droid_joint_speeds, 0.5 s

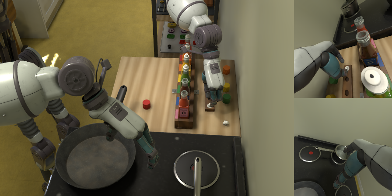R joints 100 49 -84 94 -116 71 -132, 805 -245 325, 0 0 -100, 100 0 0, 119, tips 21 -14 152, 30 130 154, 6 130 155. L joints 82 49 -87 78 90 -41 -15, 805 270 61, 0 0 -100, -76 65 0, 14, tips 21 -34 153, 23 -83 155, 9 -54 93. Torso joints 555. Base. Camera 1191 -673 1084, -42 56 -71, 83 55 -5

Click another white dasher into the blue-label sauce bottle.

[0.00, 0.00, 0.00, 0.00, 0.00, 0.00, 0.00, 0.00, 0.000, 0.000, 0.000, 0.000, 0.000, 0.000, 0.000, 0.000, 0.000, -0.07, -0.03, 0.01, -0.05, -0.01, 0.06, -0.04, 0.95, 0.000, -0.012, 0.000, 0.000, 0.013, 0.000, 0.000, 0.000, 0.000, 0.000, 0.000, 0.000, 0.000]
